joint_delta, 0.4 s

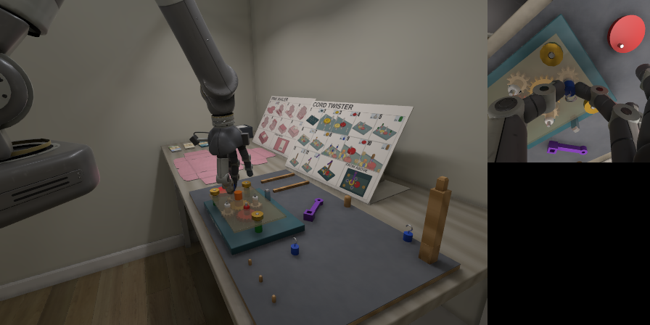R joints 16 30 -6 126 6 25 -54, 469 -148 89, 6 1 -100, 96 27 6, 9, tips 0 -16 174, 30 95 176, 0 16 177, -30 95 176. Torso joints 805. Base. Camera -63 -547 374, 79 52 -32, 53 -85 -8

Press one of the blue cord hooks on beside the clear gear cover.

R498523502494505485506491t500533482i500501500m500449466r500500500 T499 B500500500
